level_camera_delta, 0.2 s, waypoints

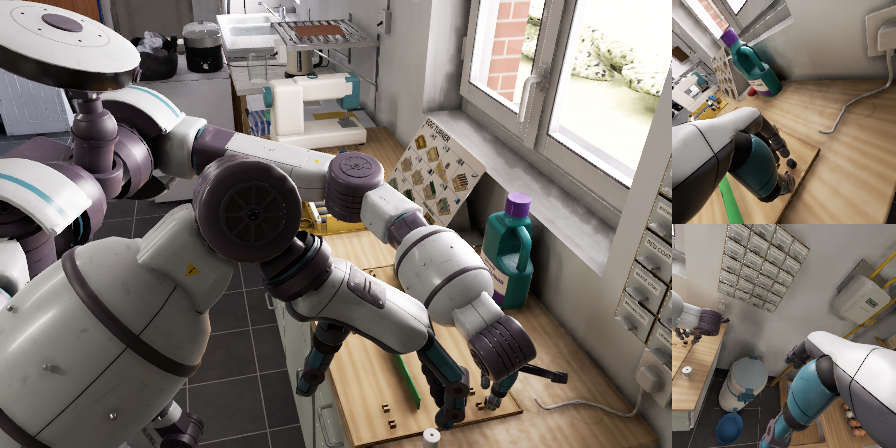R 44 445 396, 0 100 0, 99 0 -17, 119, tips 21 -14 152, 30 130 154, 6 130 155. L 320 852 759, -1 100 0, -27 0 -96, 29, tips 21 -34 153, 30 -83 154, 6 -83 154. Base. Camera 922, 0 52 85, 100 -1 0

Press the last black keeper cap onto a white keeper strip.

R500499502500500500500t500500500i500500500m500500500 L501505501500501499501t500500500i500500500m500500500 B500500500
